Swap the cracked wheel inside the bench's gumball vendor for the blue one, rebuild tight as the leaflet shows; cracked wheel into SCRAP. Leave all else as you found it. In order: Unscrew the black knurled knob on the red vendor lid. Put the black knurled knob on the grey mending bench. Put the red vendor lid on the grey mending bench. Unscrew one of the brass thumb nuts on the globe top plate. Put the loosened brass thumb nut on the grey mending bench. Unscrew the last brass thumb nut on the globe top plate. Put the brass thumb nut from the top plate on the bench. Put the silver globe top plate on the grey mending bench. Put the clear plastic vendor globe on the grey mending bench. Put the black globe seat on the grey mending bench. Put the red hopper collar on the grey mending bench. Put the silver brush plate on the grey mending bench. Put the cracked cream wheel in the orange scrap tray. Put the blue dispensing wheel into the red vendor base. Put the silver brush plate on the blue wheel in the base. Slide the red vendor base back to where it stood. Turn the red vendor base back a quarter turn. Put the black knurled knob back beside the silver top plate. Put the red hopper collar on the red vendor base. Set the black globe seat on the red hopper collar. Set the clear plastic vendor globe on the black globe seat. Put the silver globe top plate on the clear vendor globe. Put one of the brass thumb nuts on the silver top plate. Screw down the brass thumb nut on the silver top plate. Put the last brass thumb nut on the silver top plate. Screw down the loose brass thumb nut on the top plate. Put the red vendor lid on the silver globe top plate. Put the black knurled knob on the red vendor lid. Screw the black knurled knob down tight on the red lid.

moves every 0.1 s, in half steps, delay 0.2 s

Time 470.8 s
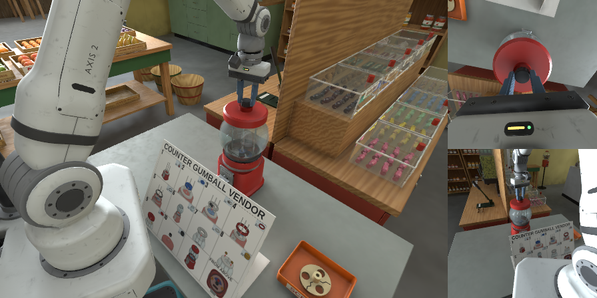C539 R516589426500600500412500547032e462486364

R500500500500474500500
R500500500500426500500
R500500500500392500500
R500500500500382500500
R500500500500380500500
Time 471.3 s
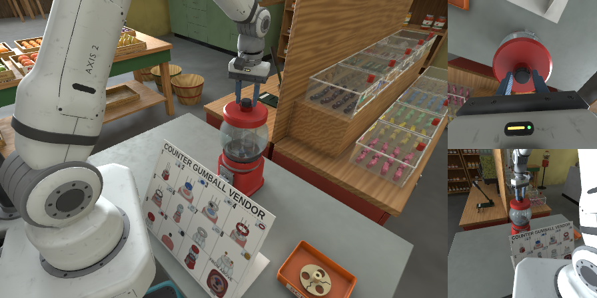C539 R516589426500600500403500523042e462487364

R500500500500380500500
R499498498500380500500
R499498498500380500500
R500500500502380499500
R500500500500380500500
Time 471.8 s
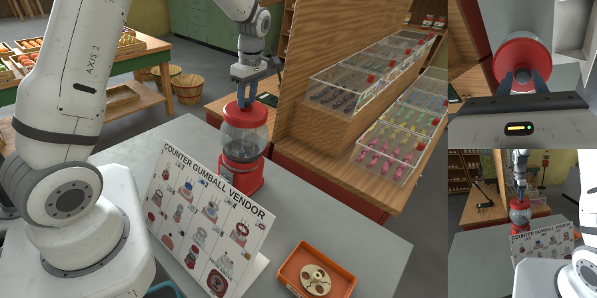C539 R516589426500600500436500423042e462487364

R500500500500380500500
R500500500500380500500
R500500500500380500500
R500500500500380500500
R500500500500380500500
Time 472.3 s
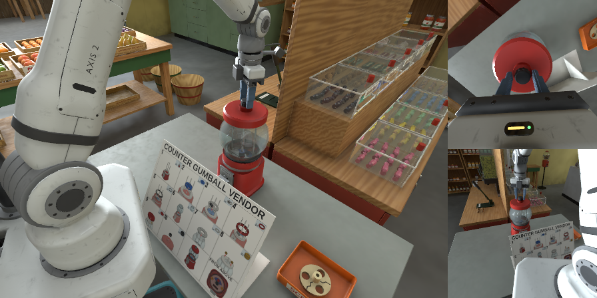C539 R516589426500600500541500409042e462487364

R499500498500380500500
R499500498502380499500
R500500500502380499500
R500498500500380500500
R500500500500380500500
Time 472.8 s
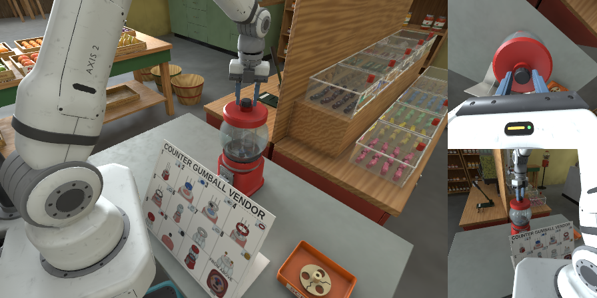C539 R516589426500600500600500498042e462487364

R500500500502380499500
R500500500502380499500
R500498500500380500500
R500500500499380498500
R500500500502380499500
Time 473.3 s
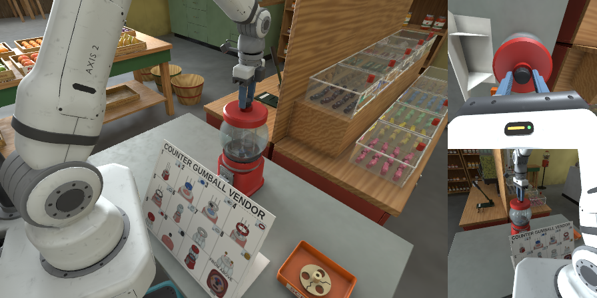C539 R516589426500600500545500589042e463487364

R499500498502380499500
R500500500500408500460
R500500500500454500460
R500500500500488500460
R499498498500500500461
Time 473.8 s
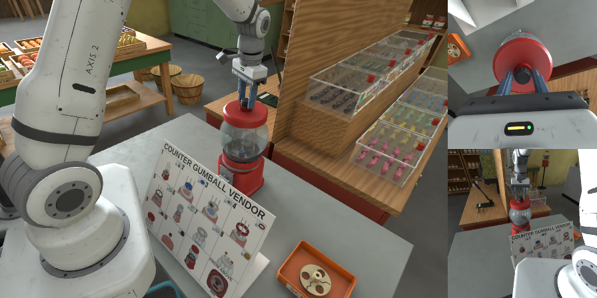C539 R516589426500600500446500584042e463487365

R500498500
hold
R500498500500528500500
R500498500500574500500
R500498500500608500500
